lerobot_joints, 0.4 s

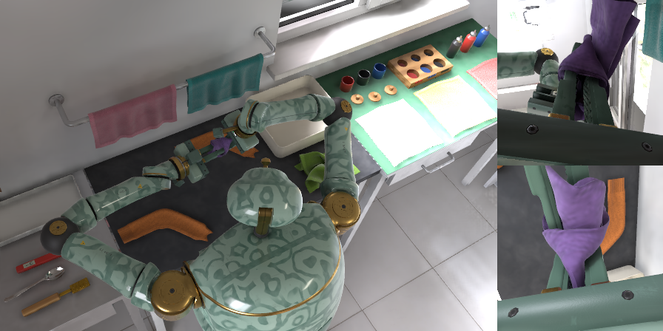R joints 112 37 -69 122 132 -120 27, 455 -101 288, 35 17 -92, 92 13 38, 10. L joints 110 41 -99 123 59 2 -167, 444 -62 302, 12 -99 -9, 94 9 33, 10. Torso joints 244. Base. Camera -289 329 1451, 46 -32 -83, -49 -87 6
{"right_j1.pos": 112.1, "right_j2.pos": 36.8, "right_j3.pos": -68.7, "right_j4.pos": 121.8, "right_j5.pos": 132.2, "right_j6.pos": -119.9, "right_j7.pos": 27.1, "right_grip.pos": 9, "left_j1.pos": 109.8, "left_j2.pos": 40.7, "left_j3.pos": -99.1, "left_j4.pos": 123.2, "left_j5.pos": 59.5, "left_j6.pos": 2.2, "left_j7.pos": -167.0, "left_grip.pos": 9, "t1.pos": 243.8, "forward.pos": 0.0, "left.pos": 0.0, "turn_left.pos": 0.0}

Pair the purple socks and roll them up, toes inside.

{"right_j1.pos": 112.2, "right_j2.pos": 36.8, "right_j3.pos": -68.7, "right_j4.pos": 121.7, "right_j5.pos": 132.3, "right_j6.pos": -119.9, "right_j7.pos": 27.2, "right_grip.pos": 5, "left_j1.pos": 111.1, "left_j2.pos": 42.4, "left_j3.pos": -100.4, "left_j4.pos": 124.0, "left_j5.pos": 50.7, "left_j6.pos": 3.5, "left_j7.pos": -158.6, "left_grip.pos": 9, "t1.pos": 243.2, "forward.pos": 0.0, "left.pos": 0.1, "turn_left.pos": 0.0}
